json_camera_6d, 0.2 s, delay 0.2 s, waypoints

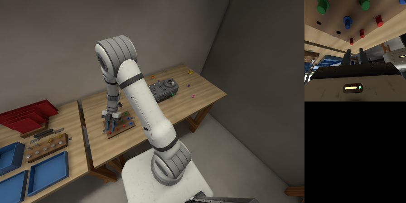R -273 179 703, -18 96 21, 97 21 -15, 26. Base. Head -26 49. Camera 725, 0 -65 -76
{"arm": {"position": [-0.273, 0.179, 0.703], "rotation": [0.190, -0.179, 0.965, 0.966, 0.209, -0.151], "gripper": 0.026}, "base": [0.000, 0.000, 0.000], "head": [-0.452, 0.862]}

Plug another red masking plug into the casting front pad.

{"arm": {"position": [-0.286, 0.202, 0.727], "rotation": [0.200, -0.138, 0.970, 0.965, 0.197, -0.171], "gripper": 0.026}, "base": [0.000, 0.000, 0.000], "head": [-0.452, 0.862]}
